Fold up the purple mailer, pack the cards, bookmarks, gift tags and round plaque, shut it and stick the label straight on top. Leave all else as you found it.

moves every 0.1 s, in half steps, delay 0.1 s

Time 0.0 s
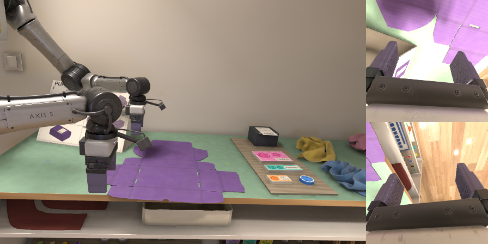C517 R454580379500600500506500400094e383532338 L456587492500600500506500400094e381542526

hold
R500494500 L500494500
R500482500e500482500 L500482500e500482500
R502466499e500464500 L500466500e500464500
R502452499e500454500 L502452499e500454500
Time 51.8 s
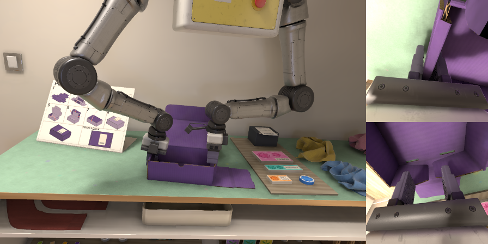C517 R532599458501600500513500599049e609539480 L474611463486599501599514493015e423524423

L502542498
L500538498501500506507
L500536498
L502534498
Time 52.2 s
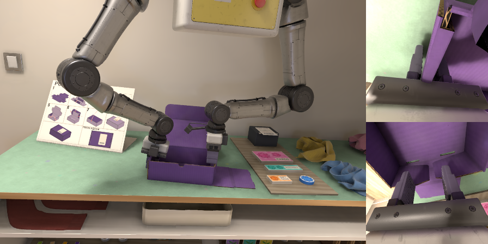C517 R532599458501600500513500599049e609539480 L474614463484599501598516493018e425526423

R507510503500500500497 L502532498
R515488505500504502500 L502518498
R532466506500512502500 L500504498e497502505
R556464504500538502500 L502502498
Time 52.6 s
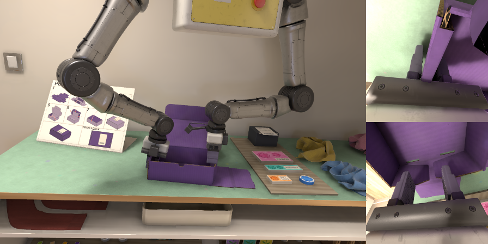C517 R533598458501600500514500599050e610539480 L474614463484599501598516493018e425526423

R575482496500566500497
R588496492500578498497e587454455
R590502491500580500497e584450458
R584514494500580500497e576448459
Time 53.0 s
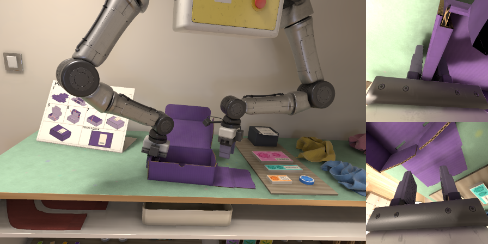C517 R545594458500600500546500589043e626532473 L475613463484599501598516493017e424526423

R582526493500582500497e563450458
R575540496502580500497e548456461 L498504500
R570550495502580500497e536464463
R560556495500576500497
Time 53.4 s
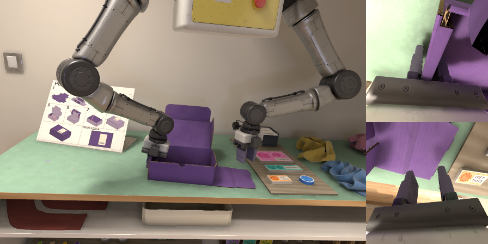C517 R565599457500600500592500540037e640522465 L475613463484599501598516494017e424525423

R550556497500566500497
R532548498500542500497
R514538497500518500497
R504536499500504500497
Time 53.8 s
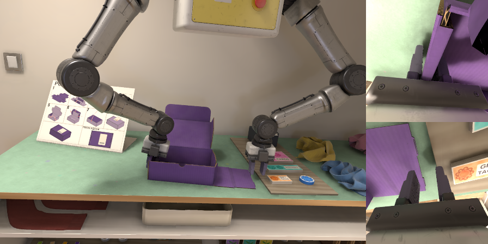C517 R575610456500600500600500495031e643518458 L475613463484599501598516494017e424526423

R502534502500500500497
R500522502500500500497
R500516502500500500497
R498516500500500502497
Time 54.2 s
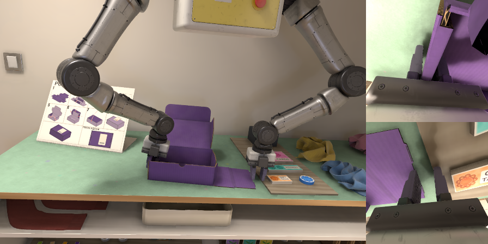C517 R576614456501600500600499493026e641519458 L475613463484599501598516494017e424525423

R498516500500500502497
hold
R494516501500500502497
hold
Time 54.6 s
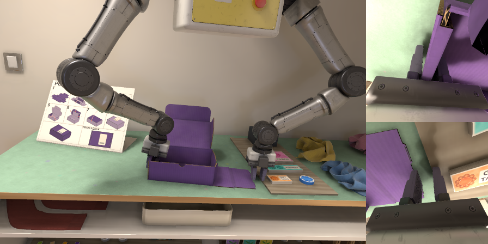C517 R577614456502600500600498493022e641519457 L475613463484599501598516494017e424525423

R494516501501500504497
hold
R492516501499500504497
hold
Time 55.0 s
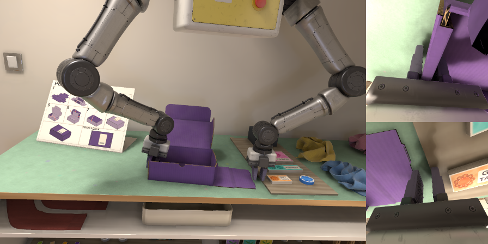C517 R577614456502600500600498493019e641519457 L475613463484599501598516493017e424525423

R490516502501500504497
hold
R488516502499498506497
hold
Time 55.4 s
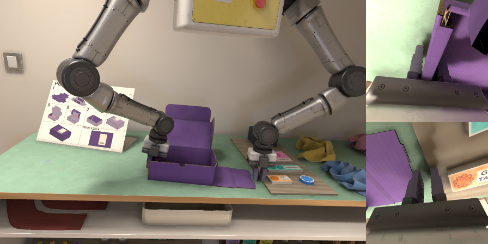C517 R577614456503600500600497492016e641519457 L475613463484599501598516493017e424525423

R488516502501500504497
hold
R486516503499500504497
hold
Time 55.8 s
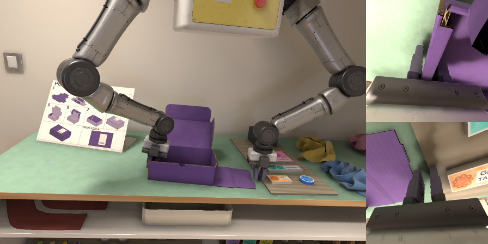C517 R578614456503600500600497493014e641519457 L475613463484599501598516493017e424525423

R486516503501500506497
hold
R486516503499498506497
hold
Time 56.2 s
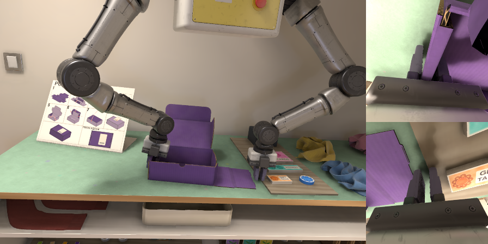C517 R578614456503600500600497493012e641519457 L475613463484599501598516493017e424525423

hold
R484516503501500504500
R484516503501500504497
hold
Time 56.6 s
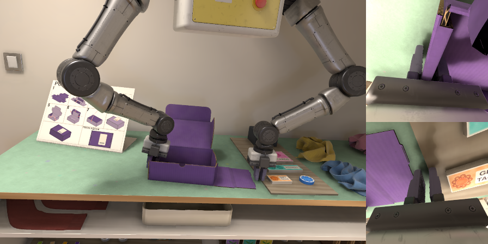C517 R578614456503600500600497493009e641519457 L475613463484599501598516493017e424525423

hold
hold
R484516503499500506497
Re494510509
R480512502499500506494 L494504499501500504490
